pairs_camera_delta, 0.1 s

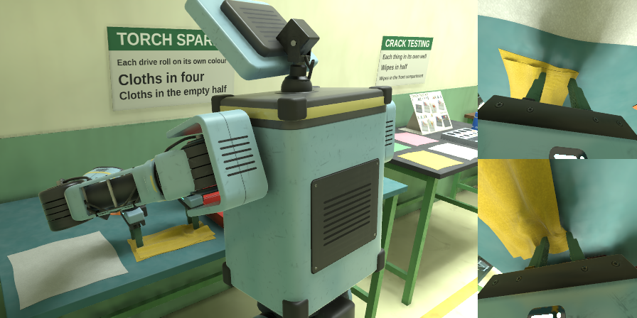R -160 224 1332, 7 92 40, -53 -30 79, 34. L -326 257 1215, 7 92 39, -52 -30 80, 44. Base. Camera 665, 4 -95 -32

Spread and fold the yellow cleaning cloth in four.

R: position x=+0 y=-13 z=-4 rotation rx=+0.2 ry=+0.0 rz=+0.0 grip=-1 | L: position x=+0 y=-13 z=-4 grip=+1
